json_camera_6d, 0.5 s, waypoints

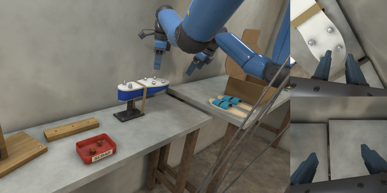R 262 -144 992, -29 61 74, 69 -40 60, 94. L 56 -148 877, -12 85 51, 7 -50 86, 33. Camera 431, 10 -91 -40
{"right": {"position": [0.262, -0.144, 0.992], "rotation": [-0.662, -0.685, 0.304, 0.692, -0.404, 0.598], "gripper": 0.094}, "left": {"position": [0.056, -0.148, 0.877], "rotation": [-0.990, -0.138, -0.002, 0.069, -0.504, 0.861], "gripper": 0.033}}

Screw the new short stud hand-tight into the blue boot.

{"right": {"position": [0.262, -0.144, 0.992], "rotation": [-0.662, -0.685, 0.304, 0.692, -0.405, 0.597], "gripper": 0.094}, "left": {"position": [0.064, -0.158, 0.828], "rotation": [-0.980, -0.195, -0.050, 0.116, -0.752, 0.649], "gripper": 0.070}}
